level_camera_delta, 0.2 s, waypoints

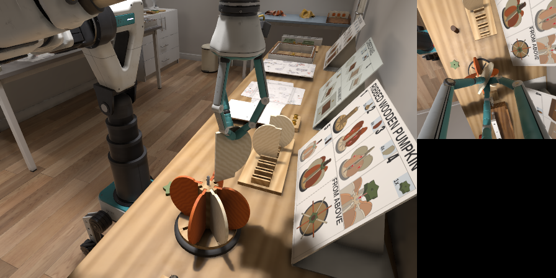R 49 257 428, 2 100 -2, 37 -2 -93, 0, tips 0 -9 198, 4 3 199, -3 3 198. Camera 1303, 1 53 85, 100 -1 0

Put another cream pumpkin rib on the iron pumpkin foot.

R500507499500500500552t500529486i463478477m537477477
